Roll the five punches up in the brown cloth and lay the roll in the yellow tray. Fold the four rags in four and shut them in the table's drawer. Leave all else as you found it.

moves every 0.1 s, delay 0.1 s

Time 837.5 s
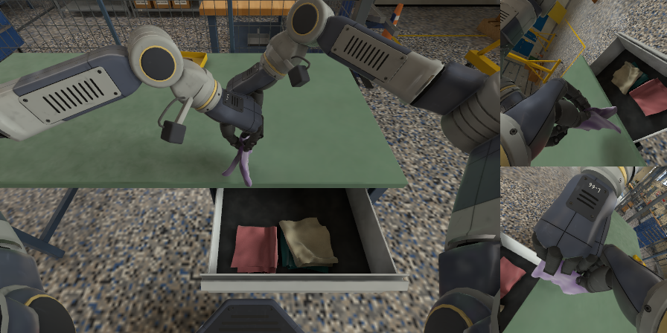C552 R497586351498600500400498499000t515537625i521553626m504550626r488547621l473549609e586548310 L497587333501598519400501500000t514463625i521448625m505448626r488453622l472451609e399547298 E500552

hold
hold
hold
hold
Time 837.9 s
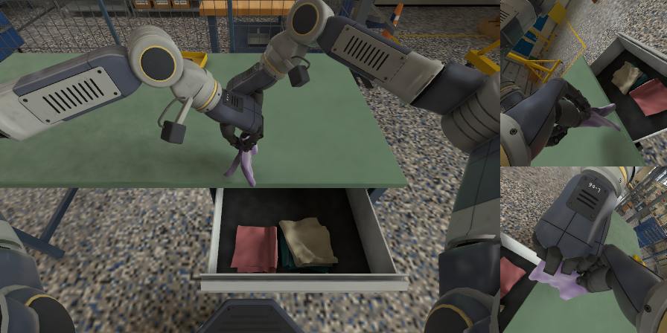C552 R497586351498600500400498499000t515537625i521553626m504550626r488547621l473549609e586548310 L497587333501598519400501500000t514463625i521448625m505448626r488453622l472451609e399547298 E500552

hold
hold
hold
hold
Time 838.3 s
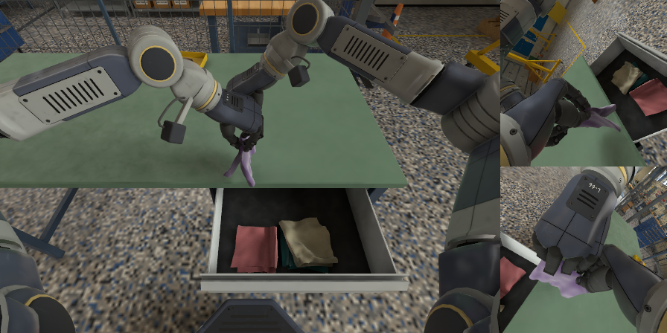C552 R497586351498600500400498499000t515537625i521553626m504550626r488547621l473549609e586548310 L497587333501598519400501500000t514463625i521448625m505448626r488453622l472451609e399547298 E500552

hold
hold
hold
hold
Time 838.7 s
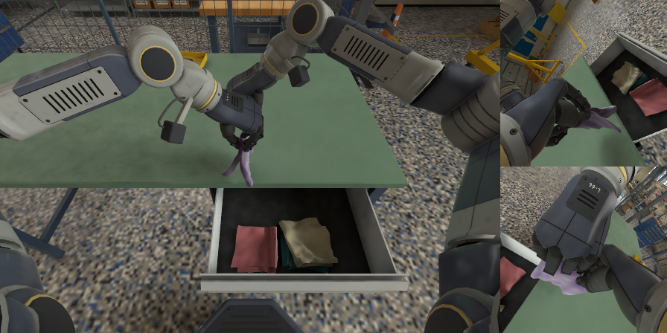C552 R497586351498600500400498499000t515537625i521553626m504550626r488547621l473549609e586548310 L497587333501598519400501500000t514463625i521448625m505448626r488453622l472451609e399547298 E500552

hold
hold
R500499493 L500499493
R500500486 L500500486
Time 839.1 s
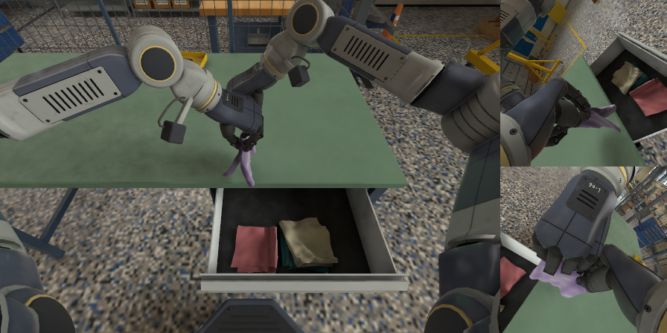C552 R497586350498600500400498499000t515537625i521553626m504550626r488547621l473549609e586548310 L497587332501598519400501500000t514463625i521448625m505448626r488453622l472451609e399547298 E500552

R501500481 L501500480
R501499477500500501500 L501499477500500501500
R501499474e513498493 L501500474e496491494
R501500471500500501500e512495492 L500501471500500501500
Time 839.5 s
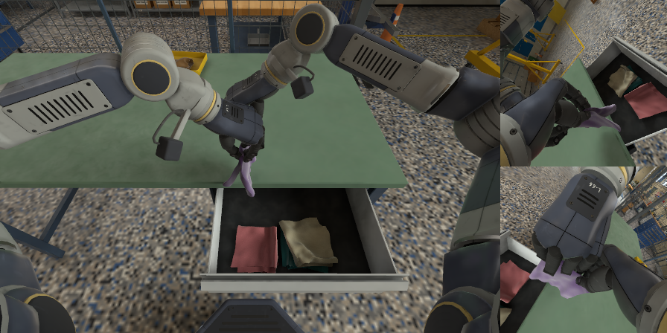C552 R497587341497600500400497499000t515537625i521553626m504550626r488547621l473549609e591547308 L497587323501598519400501500000t514463625i521448625m505448626r488453622l472451609e397544296 E500552

R501500470 L500500469
R500500469500501501500 L500500469
R500500469 L501500469499500501500e499504500
R501501469499500501500 L501501469e500507502
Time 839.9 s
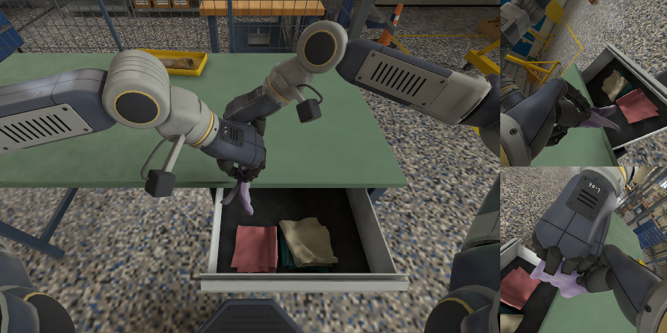C552 R497587327496600500400496500000t515537625i521553626m504550626r488547621l473549609e597546304 L497587308499598519400499500000t514463625i521448625m505448626r488453622l472451609e395543294 E500552

R501505470 L501505470500500501500
R500510472500500501500e509500493 L501510472500500501500
R500517478500500502500e508505494 L500517478500500502500
R501524485500500502500 L500523485500500503500
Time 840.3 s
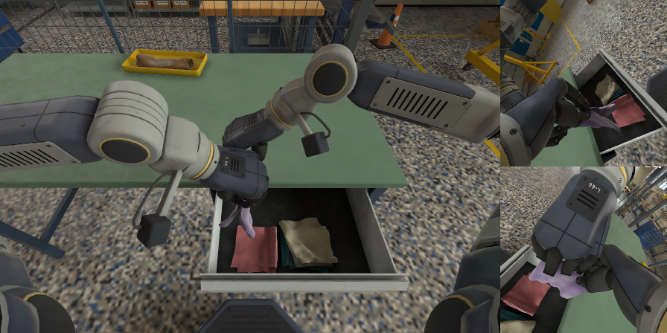C552 R497591317494600500400494500000t515537625i521553626m504550626r488547621l473549609e601546301 L497591299497598519400498499000t514463625i521448625m505448626r488453622l472451609e395542294 E500552

R501528491500500502500 L501527491
R501529495500500502500 L501530494500501502500
R500529496500500502500e504518498 L500530495500501502500e506507507
R500530495500500502500e503516498 L500529496500500502500e505506507
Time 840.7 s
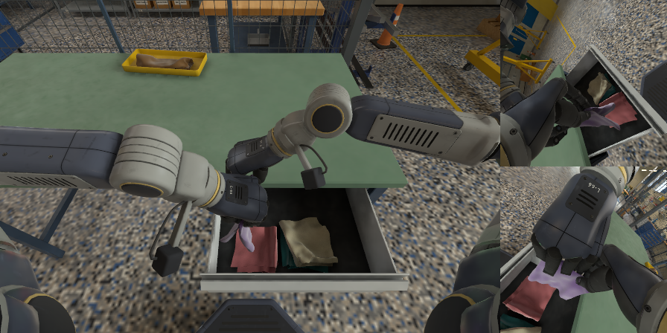C552 R497604314491600500400491500000t515537625i521553626m504550626r488547621l473549609e603554300 L498604296494598519400494500000t514463625i521448625m505448626r488453622l472451609e398545297 E500552

R500530495500500502500 L499529496500500502500
R499529496500500503500 L499529495500500503500
R496528497500500506500e503526495 L497529497500500506500
R494527498500500509500e505531491 L494527498500500509500
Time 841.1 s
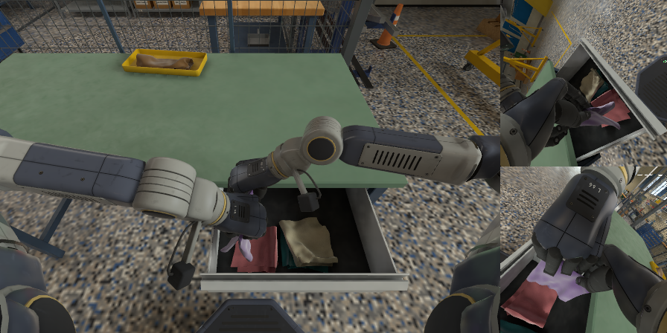C552 R496617313486599499401486500000t515537625i521553626m504550626r488547621l473549609e605563298 L497617295489598519401488500000t514463625i521448625m505448626r488453622l472451609e402550301 E500552

R493524498501500510500 L492523498500500510500
R492520498501500510500 L492520499501500510500
R493516499500500509500 L493517499500500509500
R494513499500500508500 L494513499500500507500
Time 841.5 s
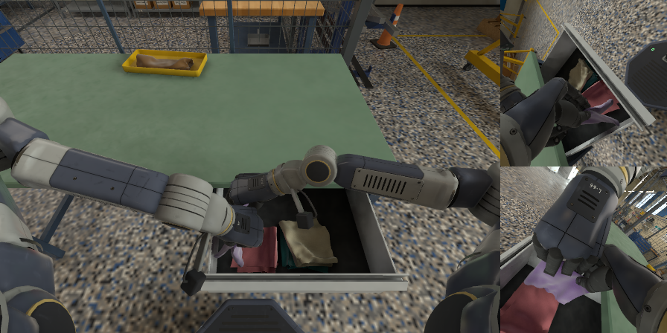C552 R492628313470595499405470500000t515537625i521553626m504550626r488547621l473549609e606579293 L492628295473595519404473500000t514463625i521448625m505448626r488453622l472451609e408551306 E500552

R497507499 L496507499
R499502499
hold
hold
hold
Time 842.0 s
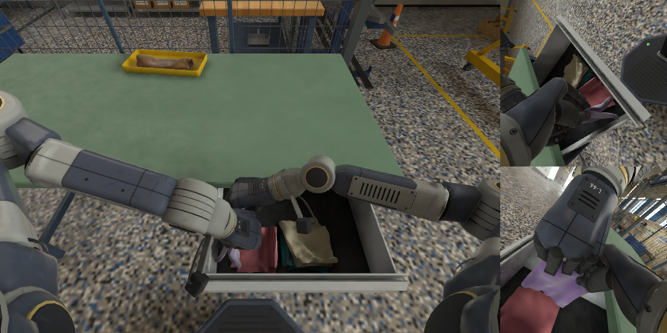C552 R492629313468595500405468500000t515537625i521553626m504550626r488547621l473549609e606583291 L492629295472594519404471500000t514463625i521448625m505448626r488453622l472451609e409552307 E500552

hold
hold
hold
hold
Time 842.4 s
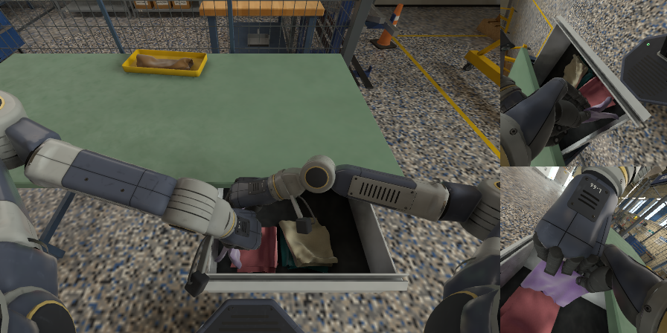C552 R492629313468595500405468500000t515537625i521553626m504550626r488547621l473549609e606583291 L492629295472594519404471500000t514463625i521448625m505448626r488453622l472451609e409552307 E500552

hold
R500502499500500501500 L501502499500500502500
R501505499500500502500 L501505499
R502508499500500503500 L502508499500500503500
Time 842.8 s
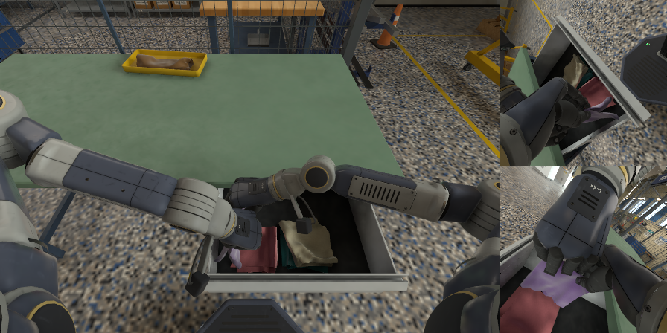C552 R492630313467594500406467500000t515537625i521553626m504550626r488547621l473549609e606584290 L492630294470594519405470500000t514463625i521448625m505448626r488453622l472451609e411552308 E500552

R502509499500500503500 L502510499501499504500
R504510499500500503500 L504510499501500504500
R506511499500500504500e503514486 L506510499500500503500
R508509499e504511486 L508509499500500502500e515504507
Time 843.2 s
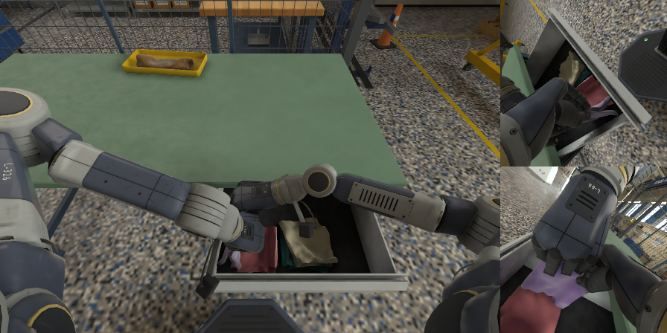C552 R493634313462593500407462500000t515537625i521553626m504550626r488547621l473549609e607591284 L493634295465592519406465500000t514463625i521448625m505448626r488453622l472451609e417555311 E500552

R509507499e504509487 L509507498500500501500e515503506
R510506499500500501500e504507488 L510506499
R511506499 L511506499
R510505499 L511505499
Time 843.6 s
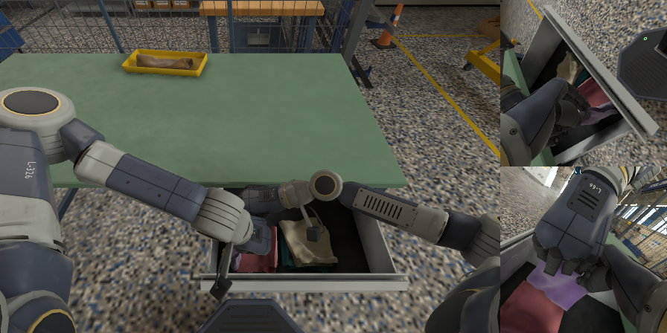C552 R497637313460592500408460500000t515537625i521553626m504551626r488547621l473549609e609594278 L497637294464591519407463500000t514463625i521448625m505448626r488453622l472451609e423557314 E500552

R510505499 L510506499500500501500
R509507499 L509507499
R509508499 L509507499500500499500
R509508499500500499500 L509507499
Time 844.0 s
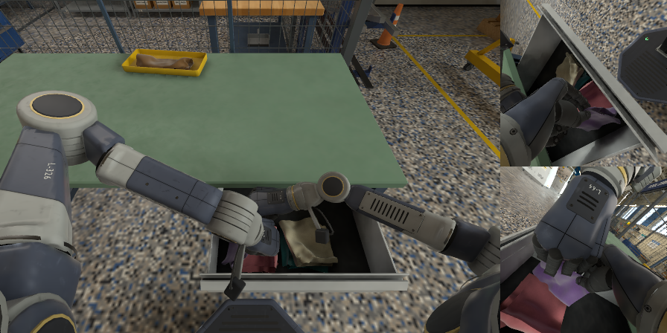C552 R502640313460591500409460500000t515537625i521553626m504551626r488547621l473549609e610596274 L502640295464591519407463500000t514463625i521448625m505448626r488453622l472451609e428560315 E500552

R508507499 L508508499
R508507500 L508507499
R508506500500500499500 L507506499
R506505499 L506505499500500499500
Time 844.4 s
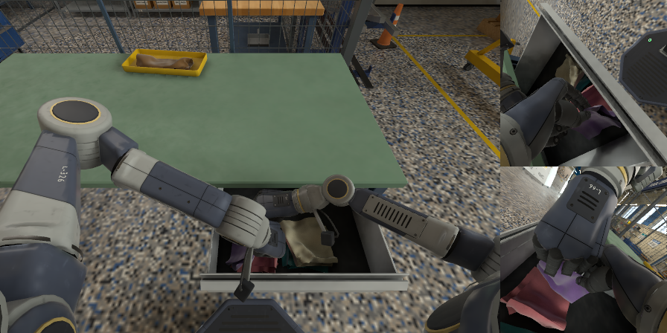C552 R505643313460592499408460500000t515537625i521553626m504551626r488547621l473549609e611597270 L505643294464591519407463500000t514463625i521448625m505448626r488453622l472451609e432563316 E500552

R504504499 L504504500
R502502499 L502502499
hold
hold
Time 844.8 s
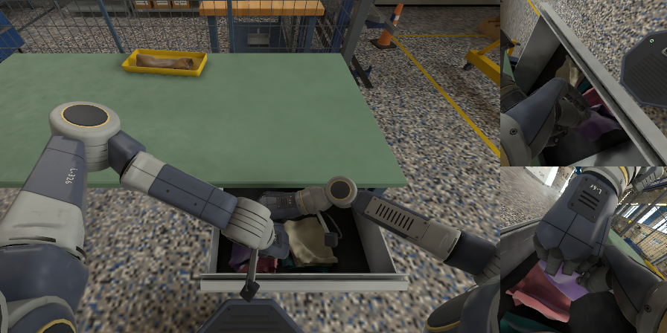C552 R507645313461592500408461500000t515537625i521553626m504551626r488547621l473549609e611597269 L507645294465592519407464500000t514463625i521448625m505448626r488453622l472451609e433564316 E500552

hold
hold
R501502499 L501502499
R504505499 L504505499501500499500
R506507499500500499500 L506507499
